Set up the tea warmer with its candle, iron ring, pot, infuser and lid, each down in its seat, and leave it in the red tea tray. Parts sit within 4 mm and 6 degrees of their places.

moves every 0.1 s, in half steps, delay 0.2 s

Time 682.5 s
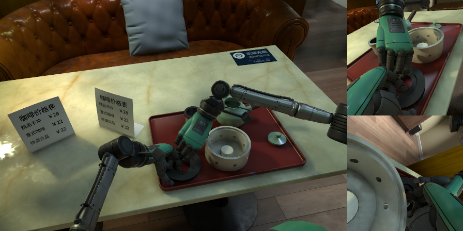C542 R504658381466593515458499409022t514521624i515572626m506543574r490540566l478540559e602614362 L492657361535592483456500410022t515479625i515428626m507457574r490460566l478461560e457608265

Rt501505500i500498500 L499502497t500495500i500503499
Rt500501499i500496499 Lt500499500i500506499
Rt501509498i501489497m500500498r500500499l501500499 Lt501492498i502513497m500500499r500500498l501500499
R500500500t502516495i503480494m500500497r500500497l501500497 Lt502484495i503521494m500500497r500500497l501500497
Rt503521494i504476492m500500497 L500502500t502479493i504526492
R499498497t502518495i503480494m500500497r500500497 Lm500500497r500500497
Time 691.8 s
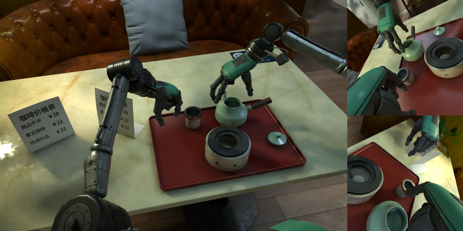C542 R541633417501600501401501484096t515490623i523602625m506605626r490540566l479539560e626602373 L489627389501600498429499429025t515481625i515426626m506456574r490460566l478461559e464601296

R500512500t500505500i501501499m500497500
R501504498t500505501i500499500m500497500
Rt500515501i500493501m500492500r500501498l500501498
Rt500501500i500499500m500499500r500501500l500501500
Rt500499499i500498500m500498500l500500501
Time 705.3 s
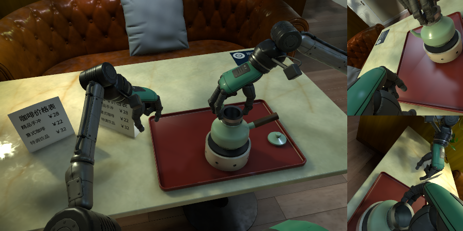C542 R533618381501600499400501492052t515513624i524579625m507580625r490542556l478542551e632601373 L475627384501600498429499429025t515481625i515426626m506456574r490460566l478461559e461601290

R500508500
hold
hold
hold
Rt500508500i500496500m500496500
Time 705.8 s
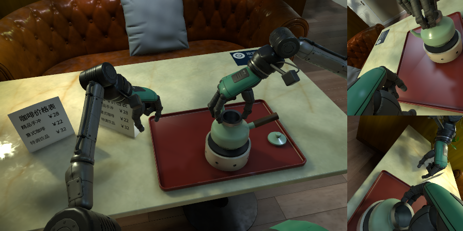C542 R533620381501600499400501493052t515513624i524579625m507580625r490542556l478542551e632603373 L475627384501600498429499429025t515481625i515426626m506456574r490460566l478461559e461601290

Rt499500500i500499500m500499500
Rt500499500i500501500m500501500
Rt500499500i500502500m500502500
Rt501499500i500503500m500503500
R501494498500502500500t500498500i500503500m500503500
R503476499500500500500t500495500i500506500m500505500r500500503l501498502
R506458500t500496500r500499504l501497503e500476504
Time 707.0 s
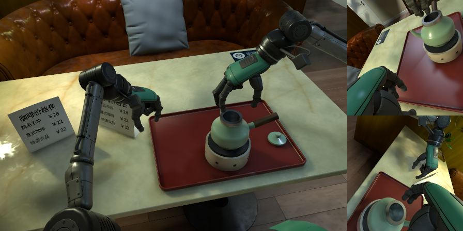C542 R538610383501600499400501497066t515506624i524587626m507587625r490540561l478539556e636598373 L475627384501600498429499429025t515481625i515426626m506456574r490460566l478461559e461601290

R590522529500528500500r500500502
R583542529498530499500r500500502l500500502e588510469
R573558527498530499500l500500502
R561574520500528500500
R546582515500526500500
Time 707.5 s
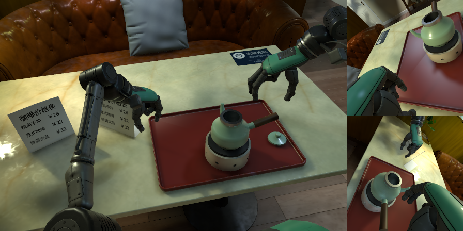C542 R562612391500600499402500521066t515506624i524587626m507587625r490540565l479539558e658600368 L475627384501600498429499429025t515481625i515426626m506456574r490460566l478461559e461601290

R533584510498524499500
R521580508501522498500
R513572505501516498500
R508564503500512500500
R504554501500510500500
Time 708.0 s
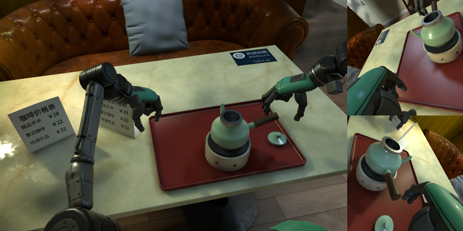C542 R574634395500600499410501544066t515506624i524587626m507587625r490540566l479539560e673605359 L475627384501600498429499429025t515481625i515426626m506456574r490460566l478461559e461601290

R502542501500506500500
R501524498
hold
hold
R500498500
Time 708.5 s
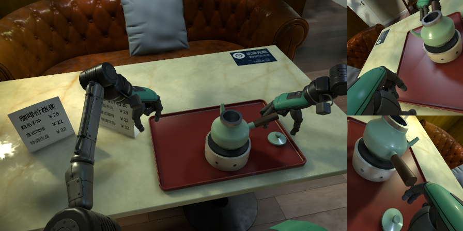C542 R575647395501600498413501550066t515506624i524587626m507587625r490540566l479539560e675608356 L475627384501600498429499429025t515481625i515426626m506456574r490460566l478461559e461601290

R500500500t500503500i500498500m500497500
R503512499t500508500i500492500m500492500
R503526497500502500500t500512500i500489500m500488500
R503528499t500512500i500488500m500488500
R501522498t500510500i500493500m500493500
R498512499t500503500i500494500m500495500
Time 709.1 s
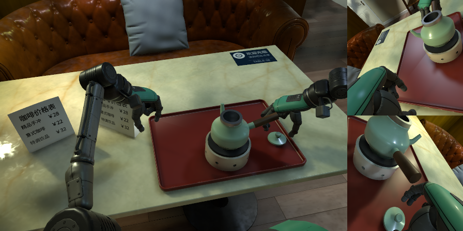C542 R575650395501600498414501550053t515512624i524580626m507580625r490540566l479539560e675609355 L475627384501600498429499429025t515481625i515426626m506456574r490460566l478461559e461601290

Rt500502500m500497500
Rt500499500i500499500m500499500
Rt500511498i499494499m499495499r500500499l500500499
Rt500502500i500496500m500497500r499500500l501500500
Rt500504500i500495500m500495500
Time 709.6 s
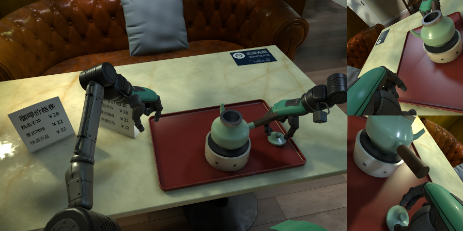C542 R575653395501600498414501551036t515520625i524571626m507571625r490540566l479539560e675610355 L475627384501600498429499429025t515481625i515426626m506456574r490460566l478461559e461601290

Rt500502501i500496501m500496501
Ri500495500m500496500
Rt500504500i500494500m500495500r501500500
Rt500505500i500493500m500495500
Rt500505500i500494500m500495500
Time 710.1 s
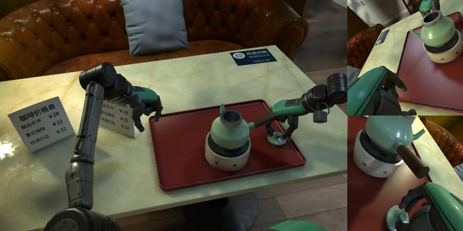C542 R575653395501600499414501551022t515527625i524563626m506565625r489540566l479539560e675610355 L475627384501600498429499429025t515481625i515426626m506456574r490460566l478461559e461601290

Rt500505500i500493500m500495500
Ri500493500m500495500
Ri500494499m500499499
Rt500509497i499497498m500497498r500500499l500500499
Rt501515495i498496497m500495497r500500497l500500497
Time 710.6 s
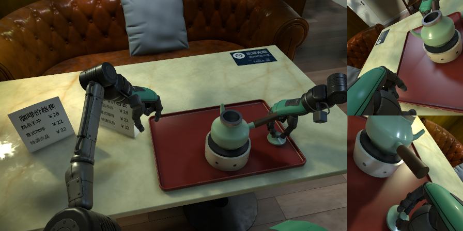C542 R575653395501600499414501551011t515531625i524555627m506559626r490540566l479539560e675610355 L475627384501600498429499429025t515481625i515426626m506456574r490460566l478461559e461601290

R502498501m499494497
R500490511t501510497r500500497
R499480527r500500497l501501497e492490510
R495478549
R494474562500498500500r499500497
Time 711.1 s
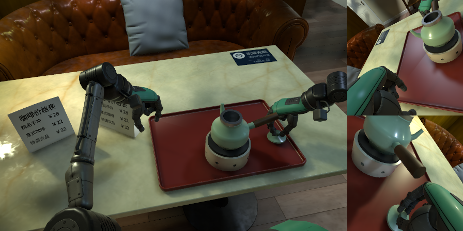C542 R575652396501600499414501551009t515534624i524555625m506560625r491540563l479539557e675610355 L475627384501600498429499429025t515481625i515426626m506456574r490460566l478461559e461601290

R492446544500492500500t501510497r499500497l500500498
R489412517502488501500t501512496i499494497m500493497l500500498
R482398498502486501500t501513496r500501497l500500498
R473398488500484500500m500492497l500501498
R460404481500482500500i498494498
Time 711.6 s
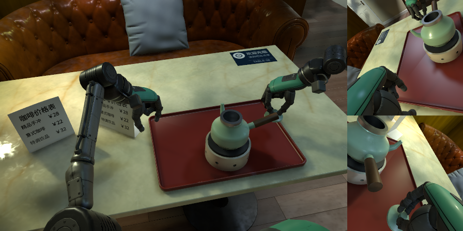C542 R573637407500600499411501545009t516534624i524555625m506560625r490540559l479540553e669607361 L475627384501600498429499429025t515481625i515426626m506456574r490460566l478461559e461601290

R450414473501480498500r500501499l500501499e450470533
R441424463500478500500r500501499l500501499
R433434456500478500500
R427450450500480500500
R424464446500482500500t500513496r499501499
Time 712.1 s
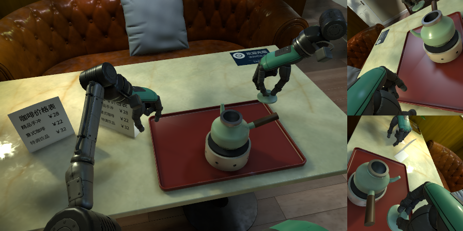C542 R560614400500600499404501528009t516534624i523555625m506559625r490542557l478542551e657600369 L475627384501600498429499429025t515481625i515426626m506456574r490460566l478461559e461601290

R426476447500484500500
R431488449500486500500
R440498454499490502500
R450506462499492502500e463494503
R465514474
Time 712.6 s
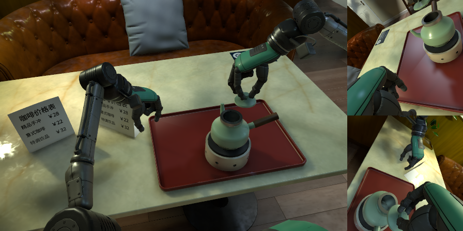C542 R540607386501600499401501513008t515534624i523555625m506559625r490542556l478542551e638596374 L475627384501600498429499429025t515481625i515426626m506456574r490460566l478461559e461601290

R476518483502496501500
R489514490
hold
hold
hold
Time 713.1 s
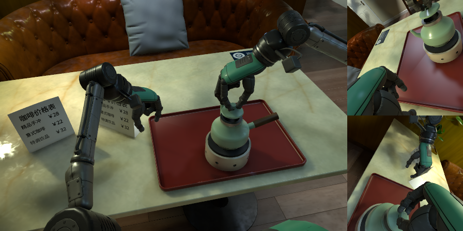C542 R533610381501600499400501509008t515534624i523555625m506559625r489542556l478542551e632596374 L475627384501600498429499429025t515481625i515426626m506456574r490460566l478461559e461601290

R502502501503500503500
R502506501505500504500
R502508501505500504500
R500508500
R500510500
R500510500
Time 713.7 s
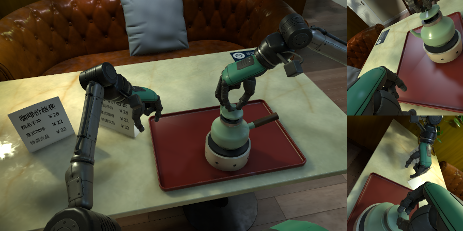C542 R533611381498600502400498509008t515534624i523555625m506559625r489542556l478542551e634598374 L475627384501600498429499429025t515481625i515426626m506456574r490460566l478461559e461601290

R500510500
R501510498
hold
hold
R500498500
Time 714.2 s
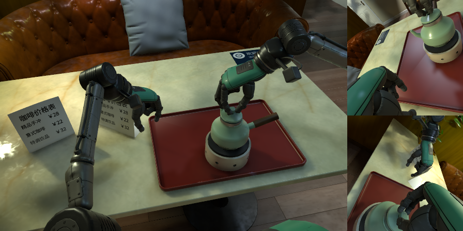C542 R533614381498600502400498509008t515534624i523555625m506559625r489542556l478542551e634599373 L475627384501600498429499429025t515481625i515426626m506456574r490460566l478461559e461601290

hold
Rt500510497i499496499m500493497
Rt500503499i500499499m500498499
Rt500499500i500501500m500501500
Rt500499500i500501500m500501500
R500500500500498500500t500498500i500502500m500502500
Rt500498500i500503500m500502500
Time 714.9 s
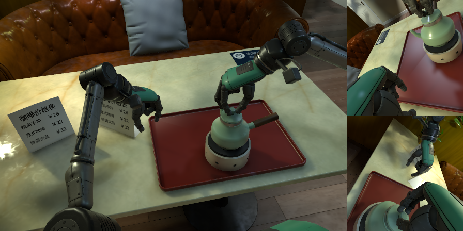C542 R533614381498600502400498509010t515533624i524556625m506560626r489542556l478542551e635599373 L475627384501600498429499429025t515481625i515426626m506456574r490460566l478461559e461601290

R501496498t500494500i500508500m500506500r500499501l500499501
R503476499t500492500i500512500m500508500r501497503
R508454503502502501500t500495500m500506500r500498506l501498505
R532446512l501499504
R558450521m501501500r500500503l501499506
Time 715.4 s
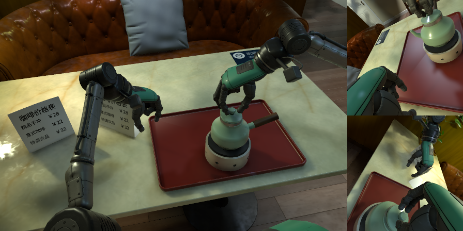C542 R533613381498600502400498508023t515527624i524563625m506566626r490541557l478541551e634599373 L475627384501600498429499429025t515481625i515426626m506456574r490460566l478461559e461601290

R577464528r500500502
R583476530498500499500r500500502l500499504
R579488529r500500502l500500502
R567496527r500500502l500500501
R553508519r500500502
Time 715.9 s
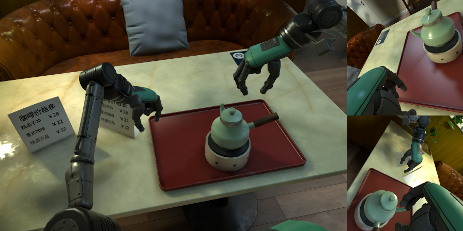C542 R549602387498600503400497509030t515525624i524569625m507570626r490540563l479539558e645596373 L475627384501600498429499429025t515481625i515426626m506456574r490460566l478461559e461601290

R538514514r500500502e536502488
R521512508
hold
hold
hold
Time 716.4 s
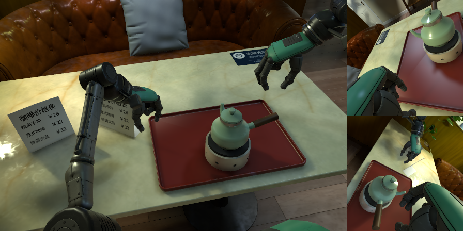C542 R561603392498600503400498509030t515525624i524569625m507570626r490540566l478539559e655597370 L475627384501600498429499429025t515481625i515426626m506456574r490460566l478461559e461601290

R500498500
hold
hold
hold
hold
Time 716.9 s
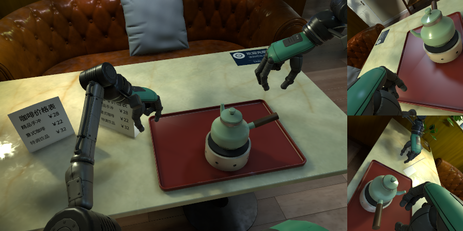C542 R561603392498600502400498509030t515525624i524569625m507570626r490540566l478539559e655597370 L475627384501600498429499429025t515481625i515426626m506456574r490460566l478461559e461601290

hold
hold
hold
hold
hold
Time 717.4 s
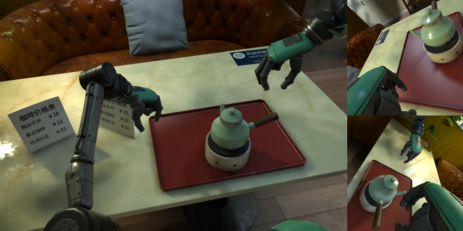C542 R561603392498600502400498509030t515525624i524569625m507570626r490540566l478539559e655597370 L475627384501600498429499429025t515481625i515426626m506456574r490460566l478461559e461601290

done
